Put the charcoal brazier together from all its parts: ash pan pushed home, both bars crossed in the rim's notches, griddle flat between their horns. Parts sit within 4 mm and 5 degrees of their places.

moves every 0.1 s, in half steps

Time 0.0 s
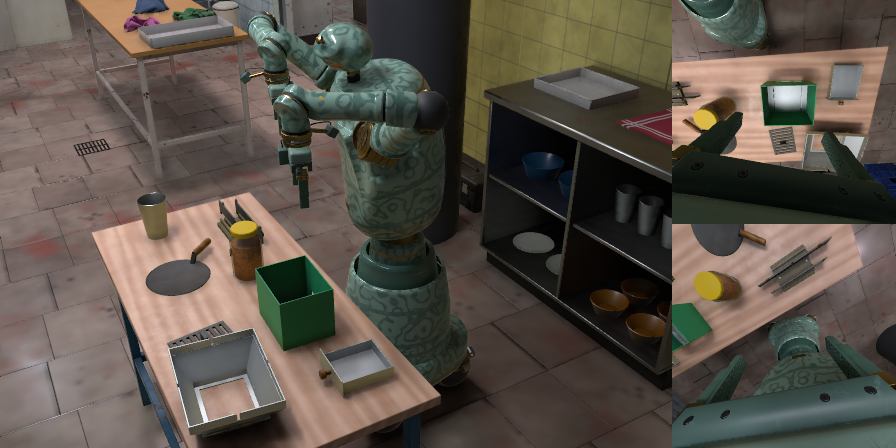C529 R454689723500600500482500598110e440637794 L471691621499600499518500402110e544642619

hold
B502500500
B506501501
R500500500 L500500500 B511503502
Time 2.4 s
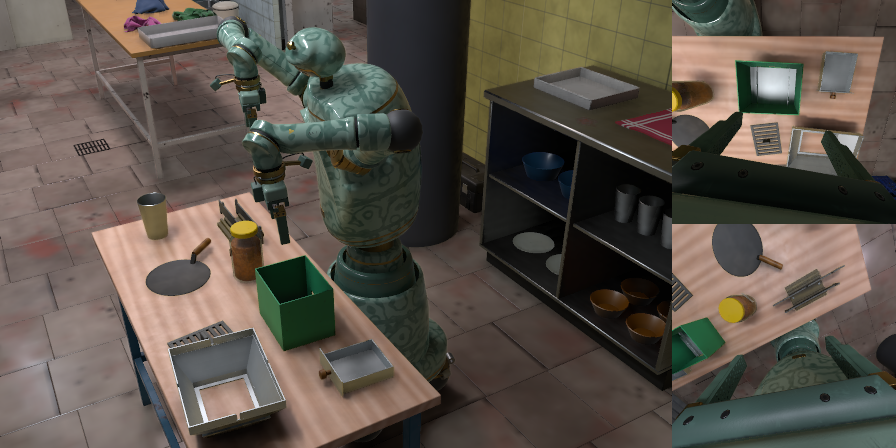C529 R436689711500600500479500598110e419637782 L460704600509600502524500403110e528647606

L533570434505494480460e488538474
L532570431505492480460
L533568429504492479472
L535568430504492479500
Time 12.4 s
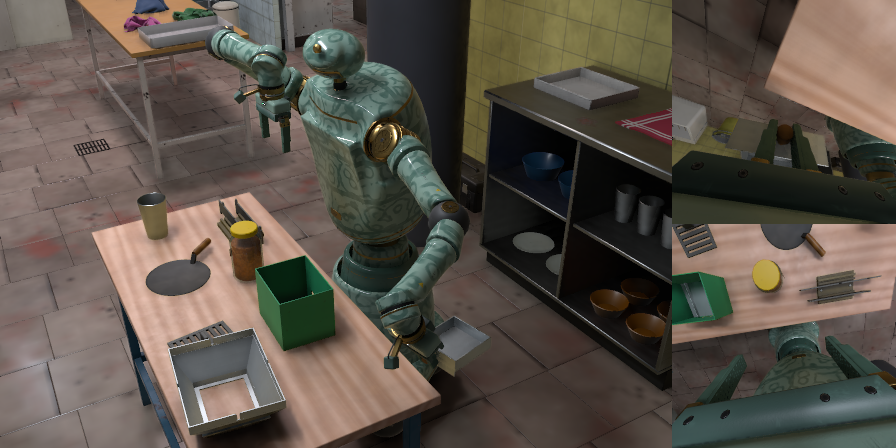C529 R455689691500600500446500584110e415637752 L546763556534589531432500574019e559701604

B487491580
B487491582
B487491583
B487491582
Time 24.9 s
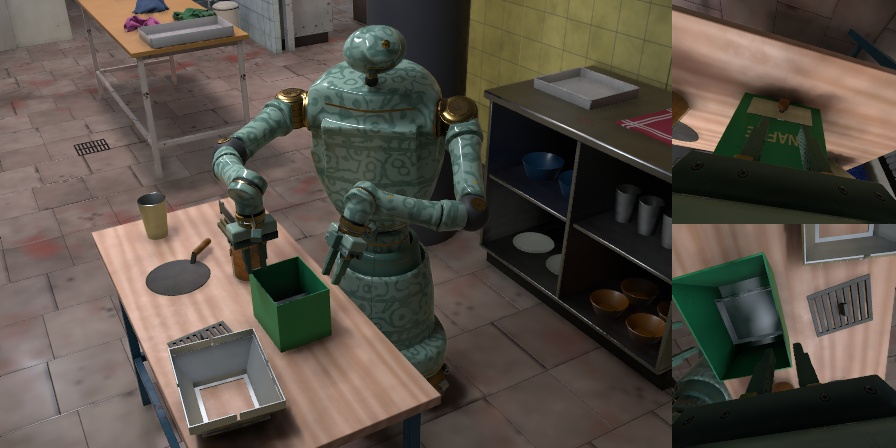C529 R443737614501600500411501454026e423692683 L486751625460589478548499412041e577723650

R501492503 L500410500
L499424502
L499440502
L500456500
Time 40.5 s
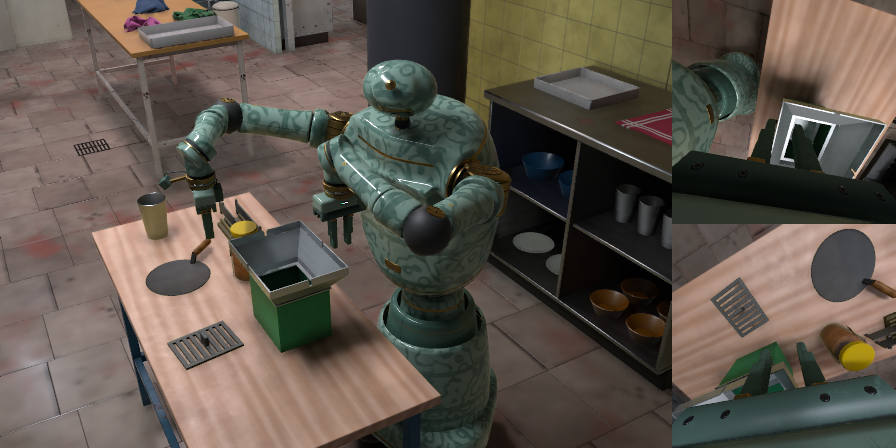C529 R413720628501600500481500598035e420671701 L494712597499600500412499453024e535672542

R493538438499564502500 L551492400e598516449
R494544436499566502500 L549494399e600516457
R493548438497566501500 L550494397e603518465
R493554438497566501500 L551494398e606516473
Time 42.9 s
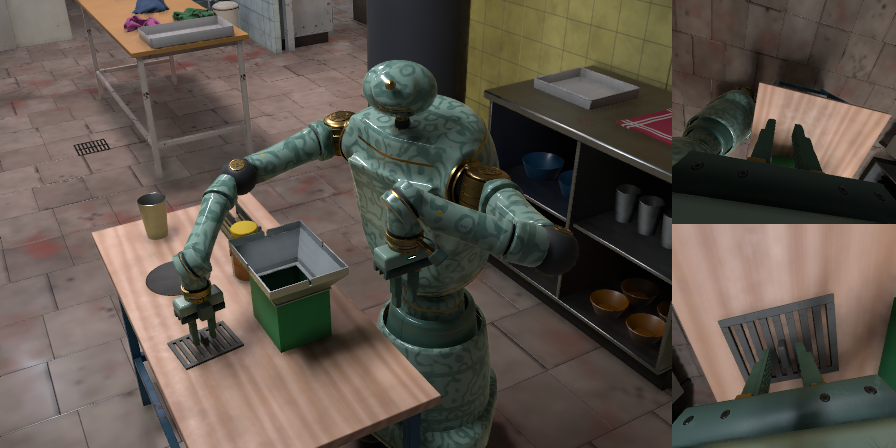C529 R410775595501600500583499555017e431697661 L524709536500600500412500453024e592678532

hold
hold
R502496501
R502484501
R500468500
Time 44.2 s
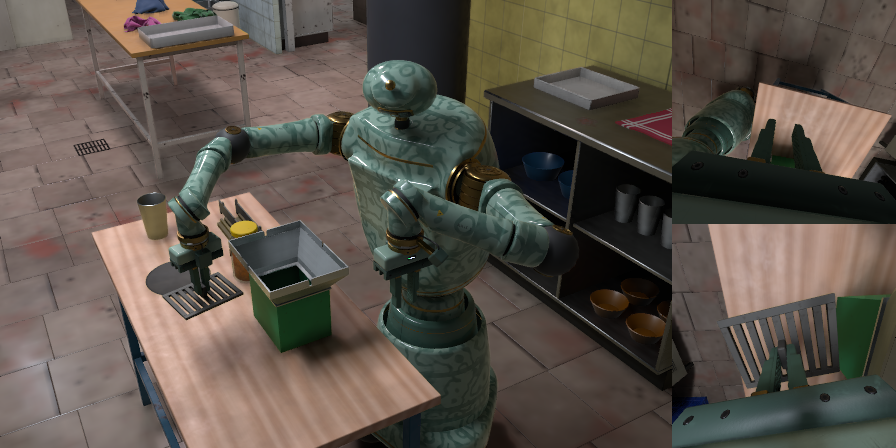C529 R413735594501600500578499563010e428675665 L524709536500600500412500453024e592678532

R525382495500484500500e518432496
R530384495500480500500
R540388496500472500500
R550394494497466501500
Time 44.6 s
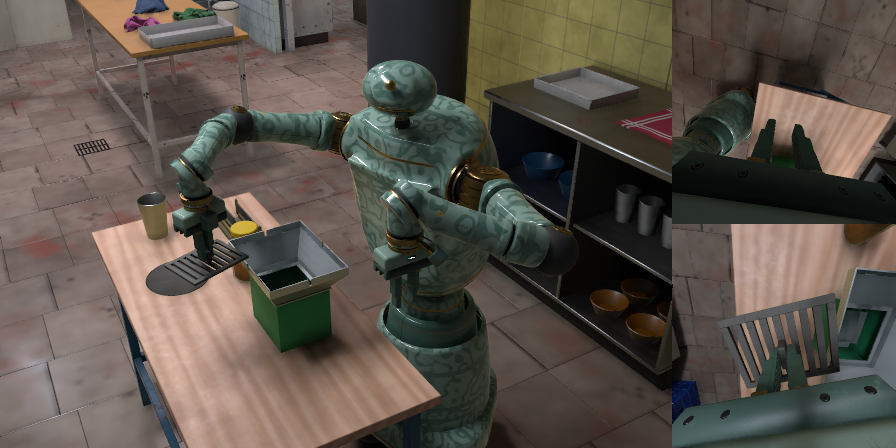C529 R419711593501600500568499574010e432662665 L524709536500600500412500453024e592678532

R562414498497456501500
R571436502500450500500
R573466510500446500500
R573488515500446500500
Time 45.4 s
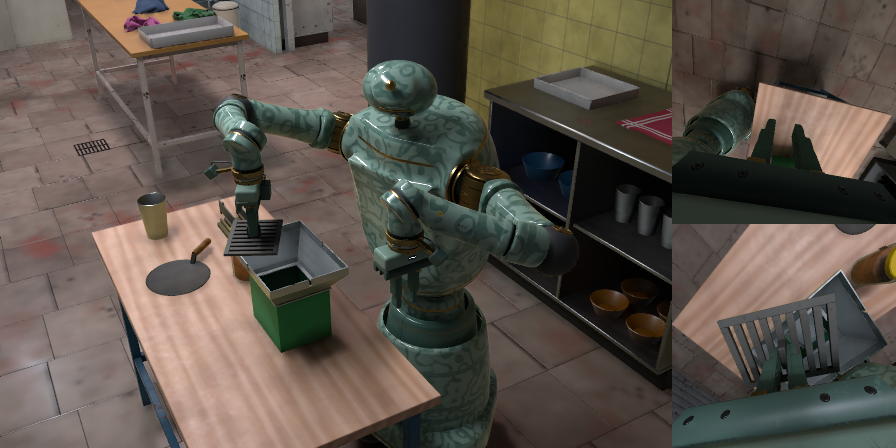C529 R448704599500600499497501600010e431658670 L524709536500600500412500453024e592678532

R559564548501448498500e472554520
R552576549501452498500e472570515
R539584542501462498500e478568513
R530582533500472500500e484562510
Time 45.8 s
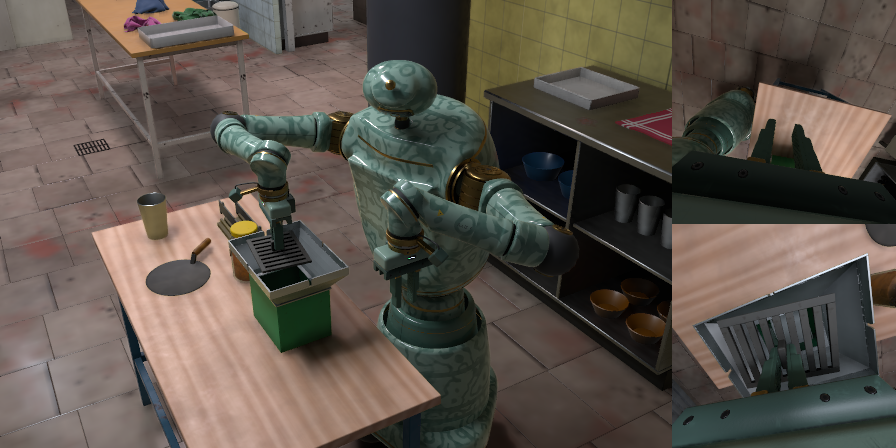C529 R458720609500600499463501593010e425672674 L524709536500600500412500453024e592678532

R521572524500482500500
R514558516501488498500
R509538509
R504524504502498501500
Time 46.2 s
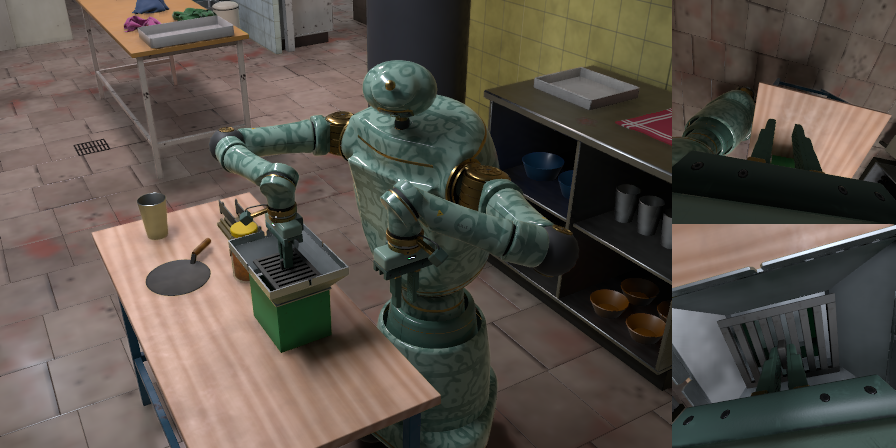C529 R461734612501600500454501589010e423682675 L524709536500600500412500453024e592679532

R503508504
R501500503
hold
hold
R502504501
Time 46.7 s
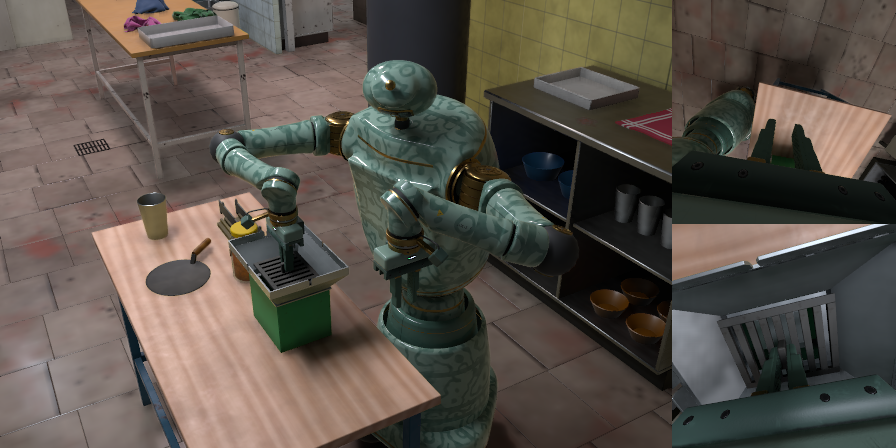C529 R461736613501600500454500589010e423683675 L524709536500600500412500453024e592679532

R502514501498500499500
R502522501
R502524501
R502520501
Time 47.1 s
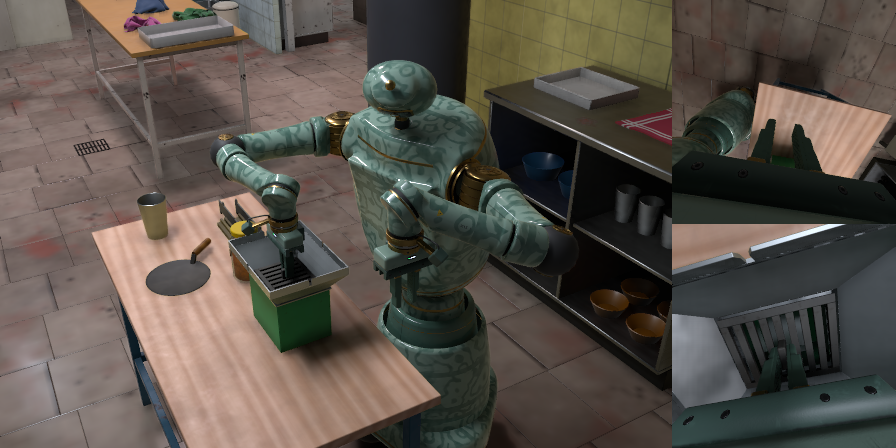C529 R462741613501600499454501589010e423687675 L524709536500600500412500453024e592679532

R502512501
R502504501
hold
hold
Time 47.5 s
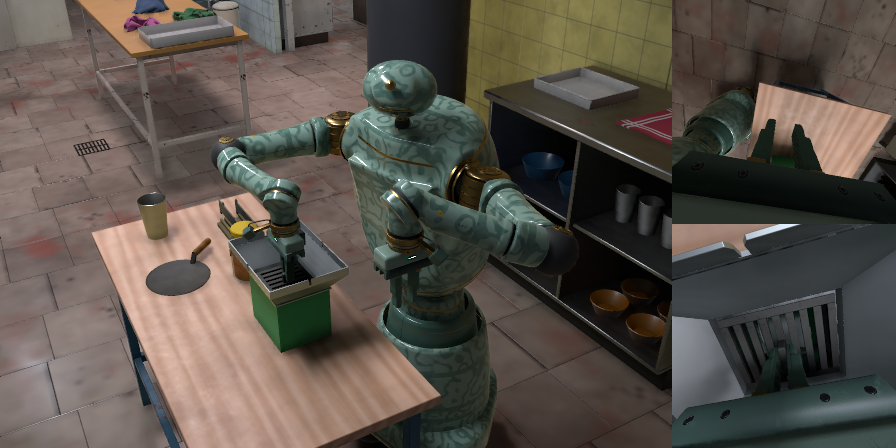C529 R462743613500600500454500589010e423688675 L524709536500600500412500453024e592678532

R502500501500500500522
hold
hold
R499500502
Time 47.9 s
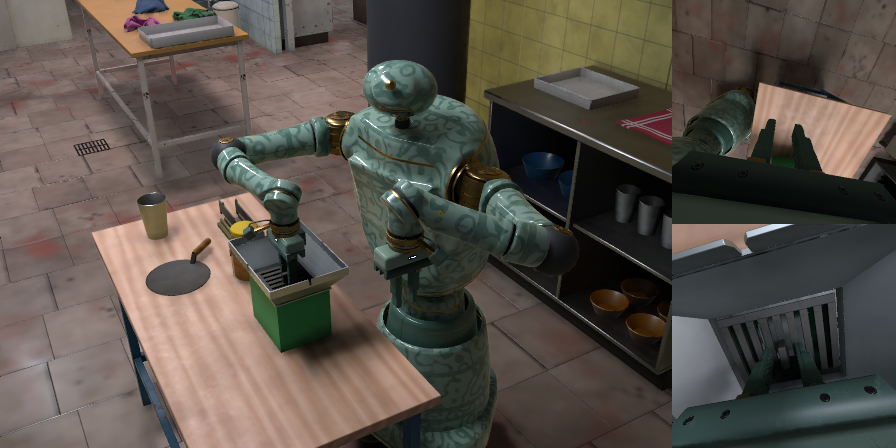C529 R462743613500600500454500589032e423688674 L524709536500600500412500453024e592679532

R499498502
R500488500
R502472501
R502452501e499472502
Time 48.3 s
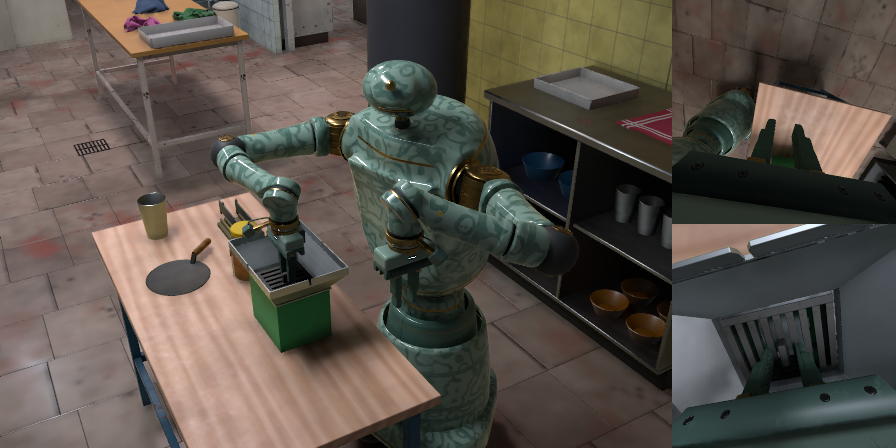C529 R462741613500600500454500589032e423686675 L524709536500600500412500453024e592679532

R500434500
R500422500
R502418501
R502426501
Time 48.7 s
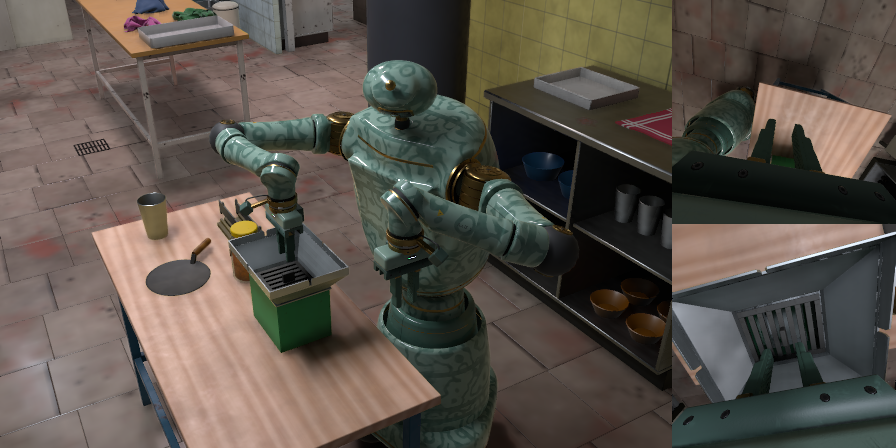C529 R462725613500600500454500589032e424675675 L524709536500600500412500453024e592679532

R500442500
R500460500
R499474502
R501486503e499500502
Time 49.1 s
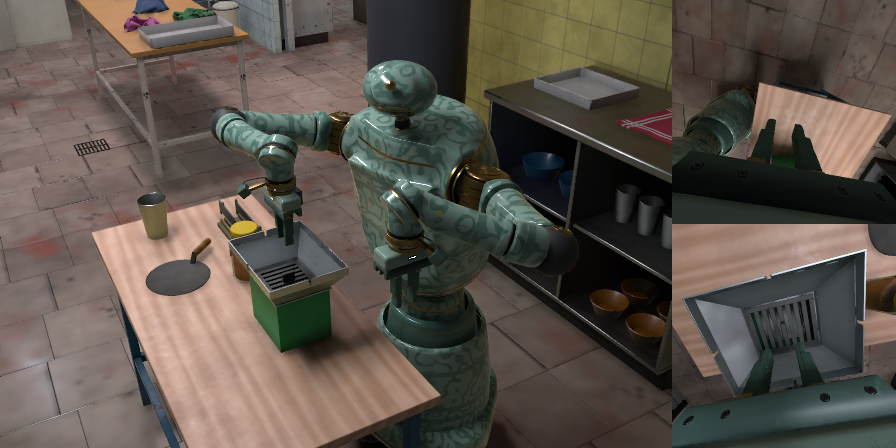C529 R462716613500600500454500589032e426667676 L524709536500600500412500453024e592679532

Re498508499
hold
hold
hold
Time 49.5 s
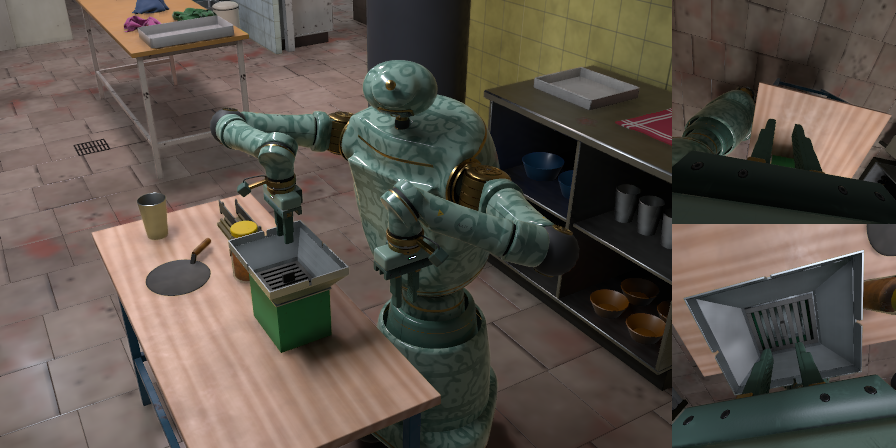C529 R462715613500600500454500589032e425668675 L524709536500600500412500453024e592678532

B499497499
B498492497
B496485495
R498498504498500499500 B494479492
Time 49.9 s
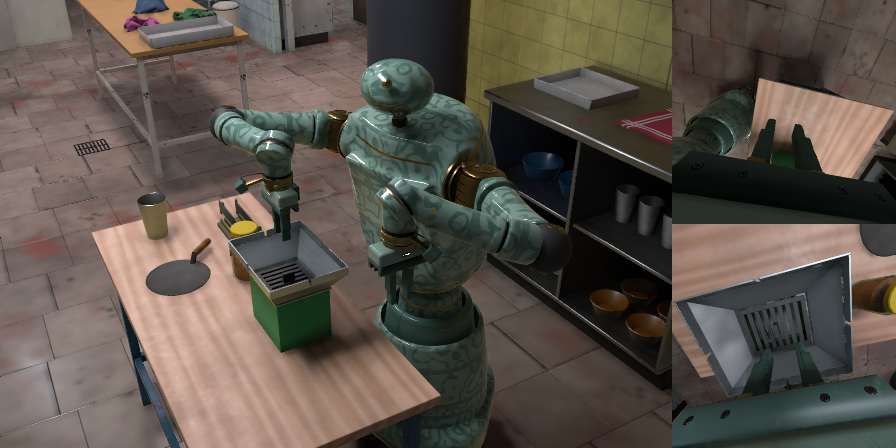C529 R460715616500600500455500589032e424668679 L521709539500600500411500454024e589679535

B493474490
B491469489
B490464487
R501500503 B488459485
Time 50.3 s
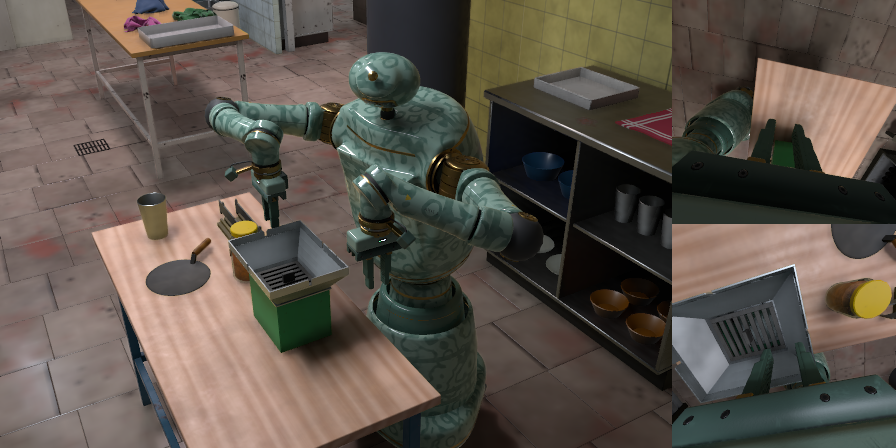C529 R451715635501600499458501591032e419669697 L510709556500600500409500458024e579679546

B487454483
B486450482
B485447481
B484445479
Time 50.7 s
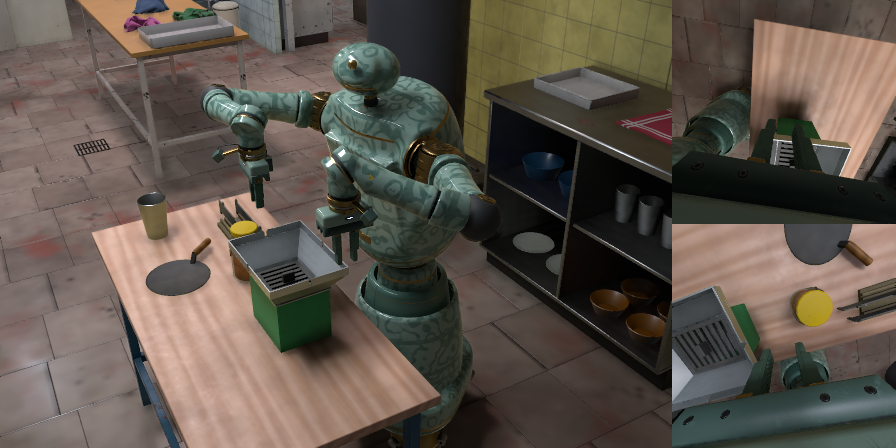C529 R440715662501600499463501593032e411669724 L494709579500600500407500463024e564678565

B483442478
B482440478
B482439478
B482438477
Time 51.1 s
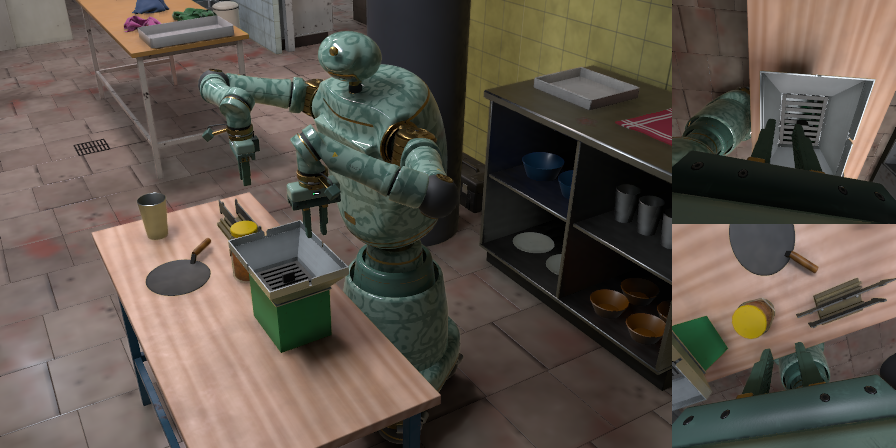C529 R429715695501600499470501595032e405669758 L477709609500600500405500469024e546678590

B482438477
B482439478
B482440478
B483441478
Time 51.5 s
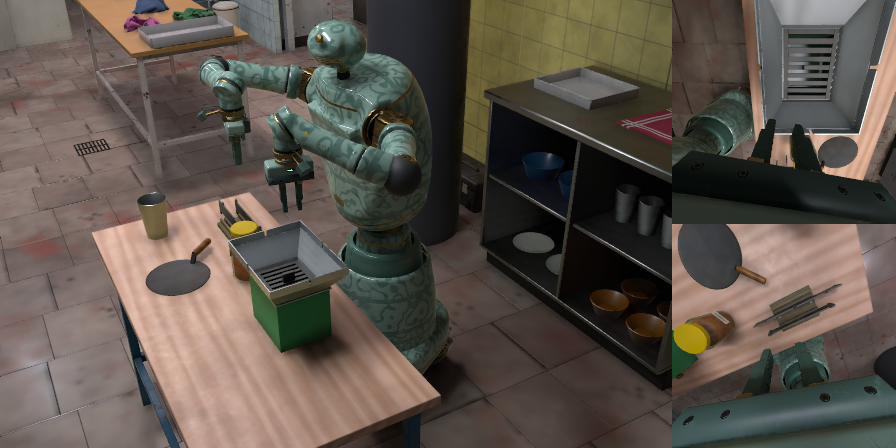C529 R420715729501600499476501597032e400669794 L463709640500600500403500475024e530678616

B484444479
B485447481
B486450482
B487454483
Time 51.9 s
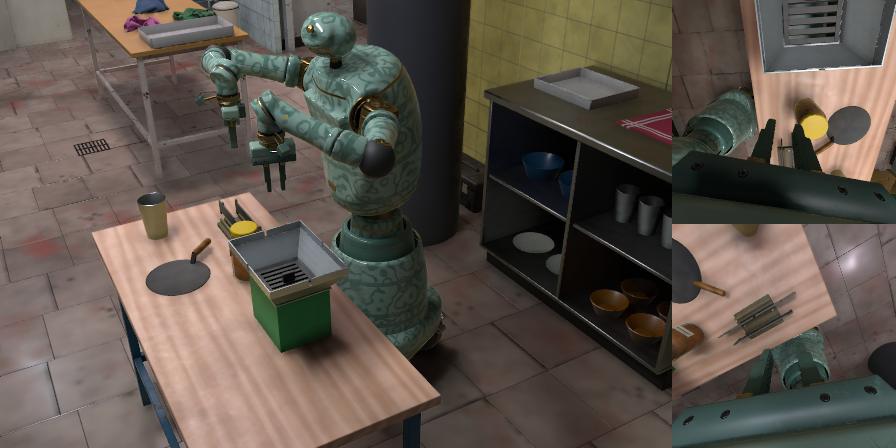C529 R414715758501600499482501598032e398669825 L451709667500600500402500481024e517678640

B488458484
B489463486
B491468489
B492473491
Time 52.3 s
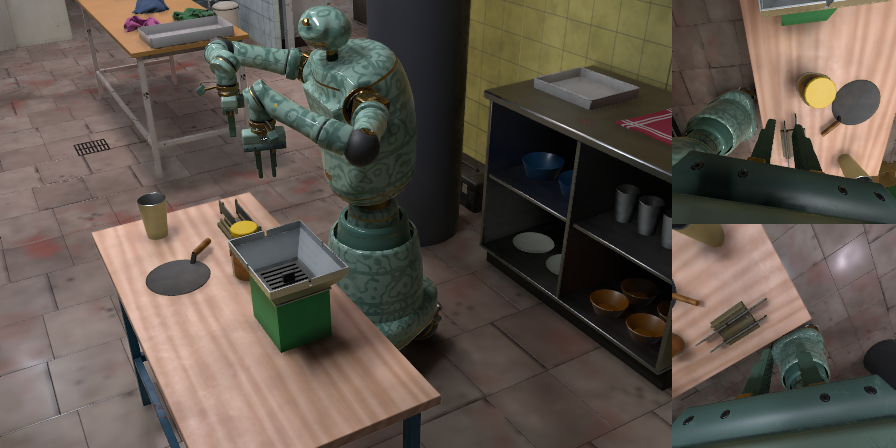C529 R411715778501600499485501599032e397669848 L445709686500600500401500485024e508678658

B494479492
B496485494
B498491496
hold
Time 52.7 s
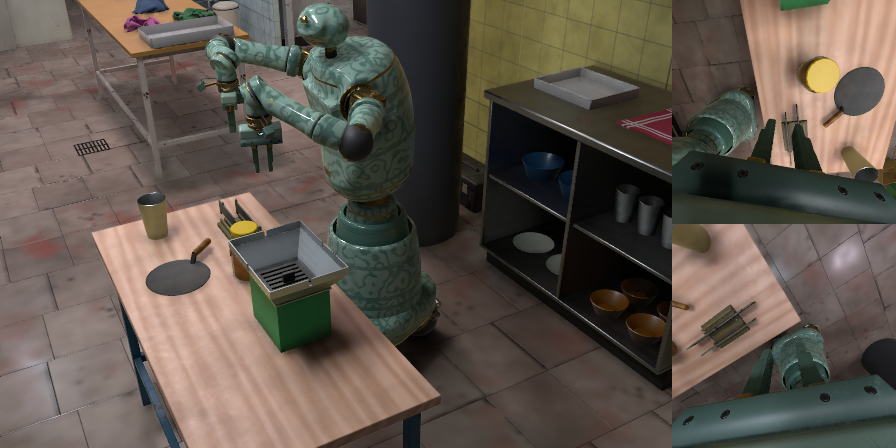C529 R410715786501600499487501599032e398669857 L442709693500600500401500487024e505678665

hold
L500502500
L496508507500498500500
L489518517500496500500
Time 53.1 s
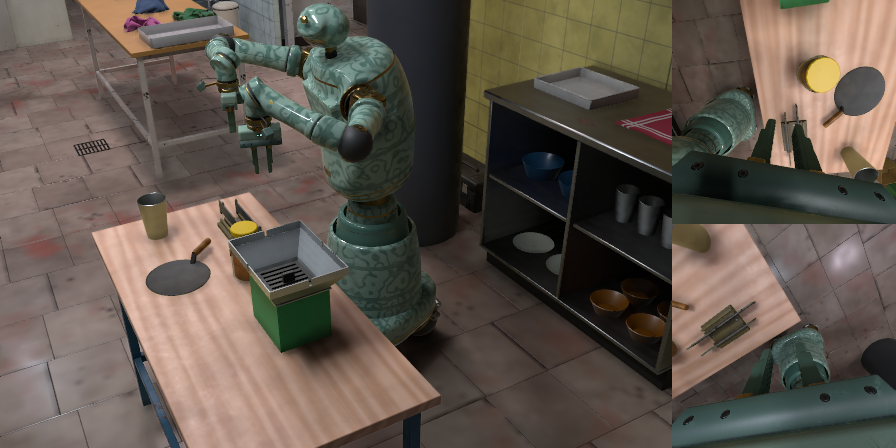C529 R410715786500600499487501599032e398669857 L442710694500600500401500485024e504679665

L479530532500494500500
L468542546500490500500
L456550561500488500500
L450556569500486500506
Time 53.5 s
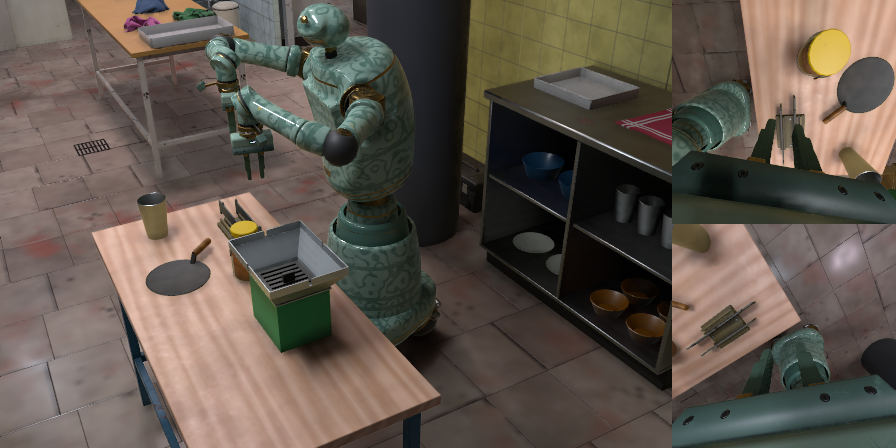C529 R410715786500600499487501599032e398669857 L434720704500600500402500478024e495682667

L447556574499484502500
L444556575501482503500
L445556573501484503500
L447558574501484503500
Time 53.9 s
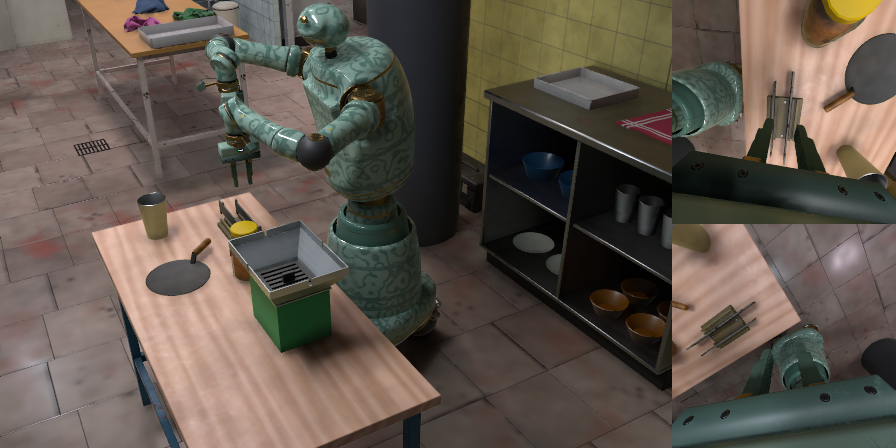C529 R410715786500600499487501599032e398669857 L422732720500600500406500466030e479687673

L448562572500484500500
L451566567500486500500
L458570557501488503500e452552543
L465570547501490503500e465556538
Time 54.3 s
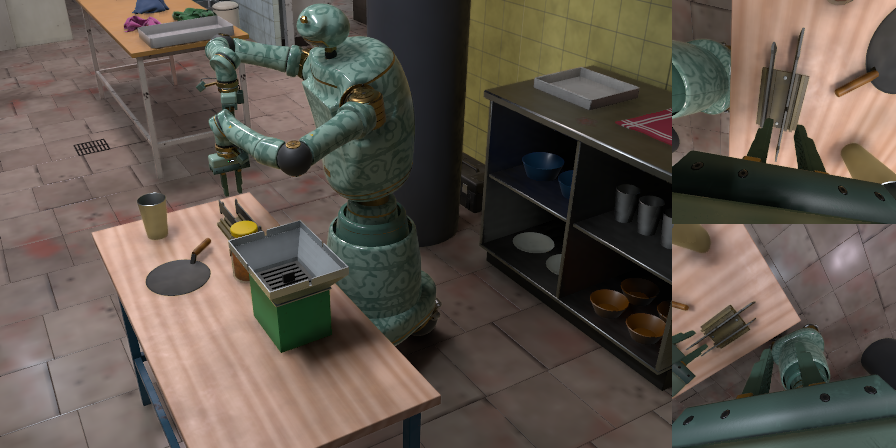C529 R410715786500600499487501599032e398669857 L412747734500600500410500457030e465696683

L476562530501492503500
L487552518
L495540509
L498528504
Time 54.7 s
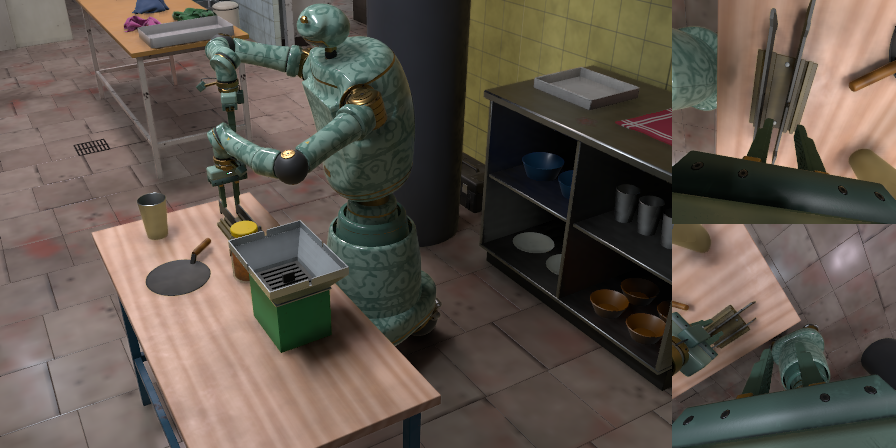C529 R410715786500600499487501599032e398669857 L409758737500600500411500455030e462704688

L500514500
L500502500500498500500
hold
hold
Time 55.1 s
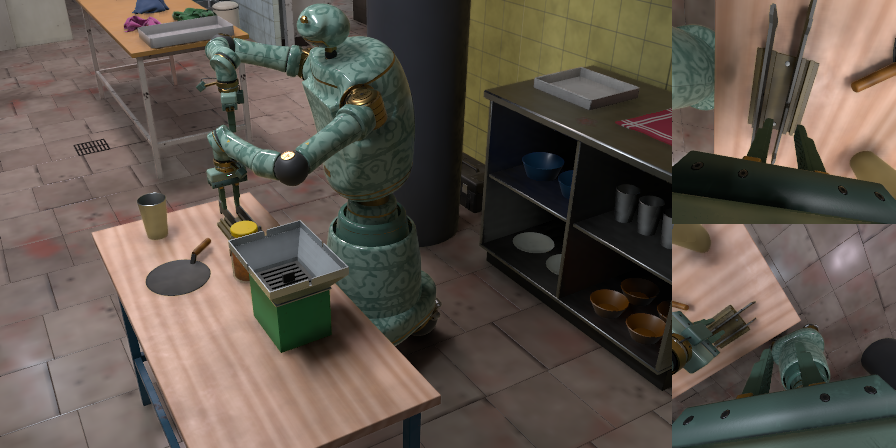C529 R410715786501600499487501599032e398669857 L409759737500600500411500454030e462705688

L501510498
L500524500
L500536500
L500540500
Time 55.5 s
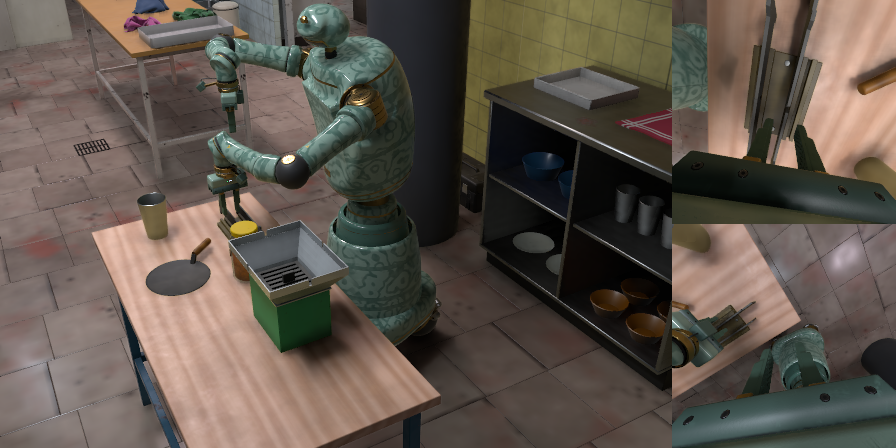C529 R410715786501600499487501599032e398669857 L409765737500600500411500454030e463708689

L500536500
L500524500
L500512500
hold
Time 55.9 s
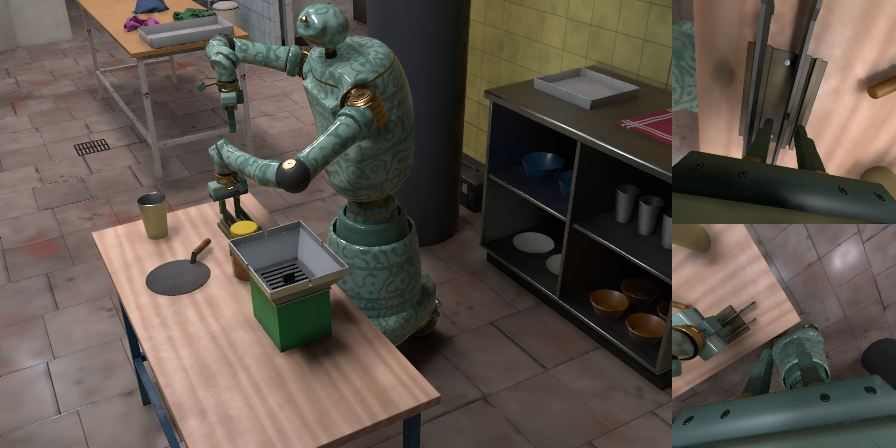C529 R410715786501600499487501599032e398669857 L408770737500600500411500454030e463712690

hold
L502498501500500500470
hold
hold
hold
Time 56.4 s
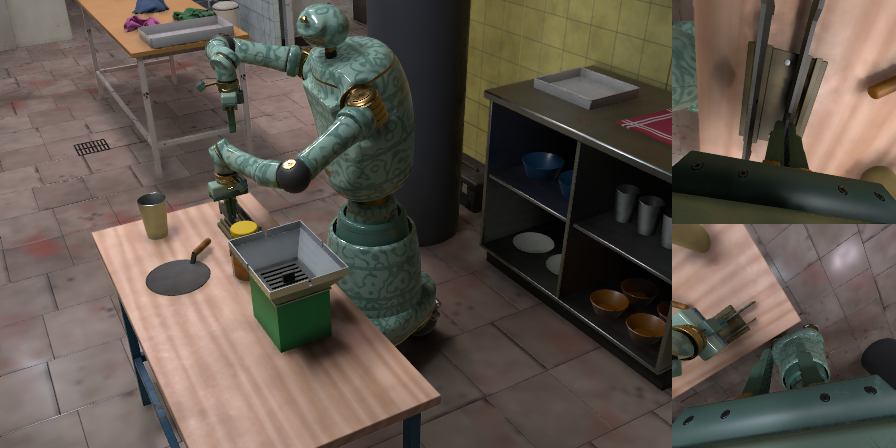C529 R410715786501600499487501599032e398669857 L409770737500600500411500454004e463712690

L502496501
L500486500
L500468500
L501440498
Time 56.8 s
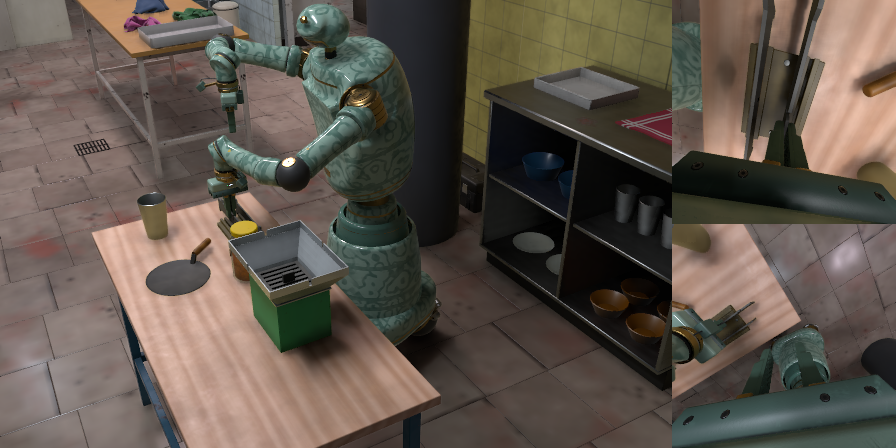C529 R410715786501600499487501599032e398669857 L409766737500600500411500454004e463710689

L503416495
L507398486
L512390477
L514388467
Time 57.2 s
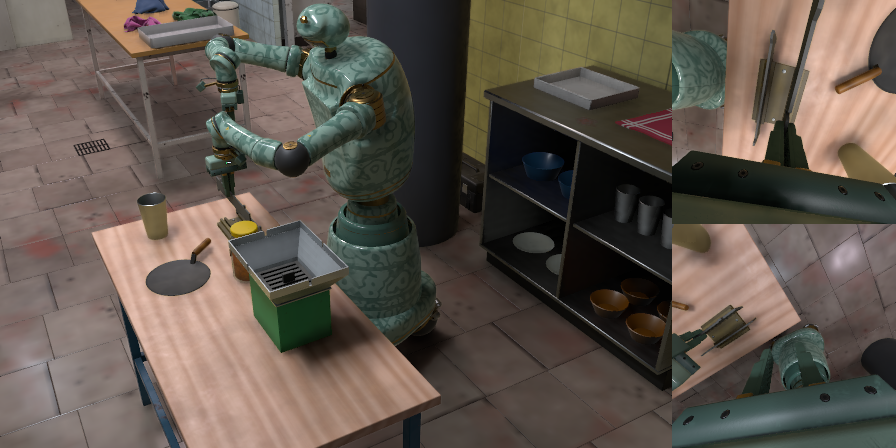C529 R410715786501600499487501599032e398669857 L410744733499600501411500454004e463697685

L519390458
L522396448
L525402441e539446471
L531412430
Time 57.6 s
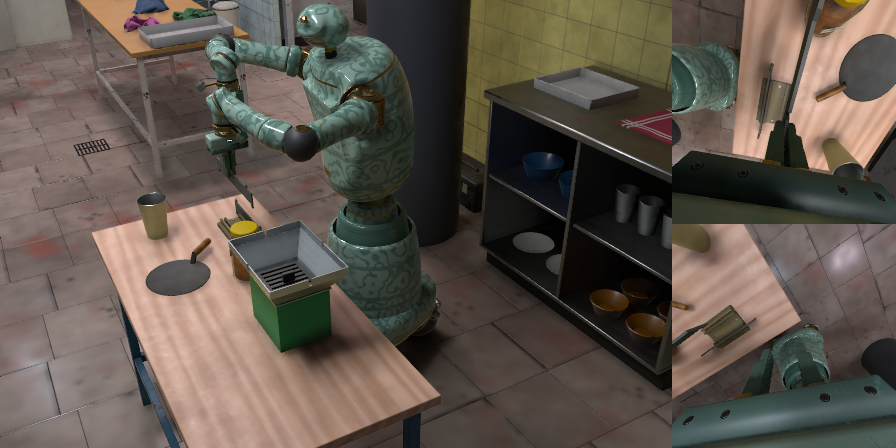C529 R410715786501600499487501599032e398669857 L415723722499600501411500454004e470683679

L534424419
L539436410
L542448404
L542462398
